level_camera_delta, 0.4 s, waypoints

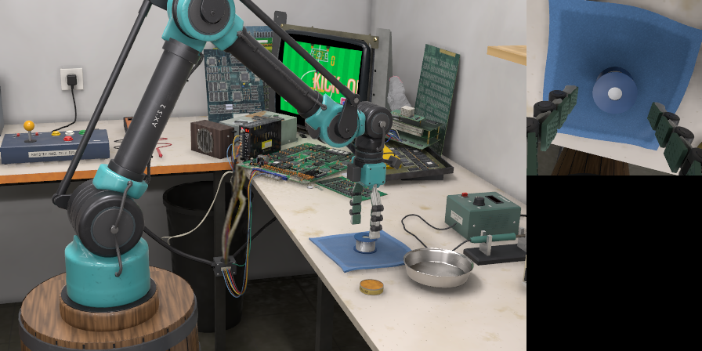R 247 650 1638, 0 100 0, 33 0 -94, 84. Camera 715, 0 31 95, 100 -1 0

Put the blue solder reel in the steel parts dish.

R502533501
